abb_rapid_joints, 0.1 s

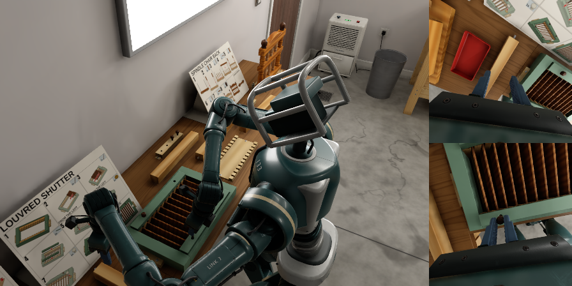R joints 107 -22 -102 95 -89 78 -63, 279 177 100, 26 0 -97, -1 -100 0, 15. L joints 106 77 -94 103 -84 100 -138, 410 414 185, 1 0 -100, 27 -96 0, 43. Torso joints 378. Base. Camera -104 829 1075, 34 -70 -63, -89 -46 3
T_ROB_R: MoveAbsJ [107.4,-22.4,-101.6,94.6,-88.8,77.6,-63.0], vmax, fine, tool0;
T_ROB_R: g_MoveTo 15.5;
T_ROB_L: MoveAbsJ [106.4,77.0,-94.4,103.1,-84.1,100.1,-138.1], vmax, fine, tool0;
T_ROB_L: g_MoveTo 42.9;
Set_torso [378.4];
Set_base [0.0,0.0,0.0];

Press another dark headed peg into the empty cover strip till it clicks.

T_ROB_R: MoveAbsJ [106.5,-22.8,-102.9,94.5,-89.8,76.7,-62.5], vmax, fine, tool0;
T_ROB_R: g_MoveTo 0.5;
Set_base [-0.2,0.0,0.0];
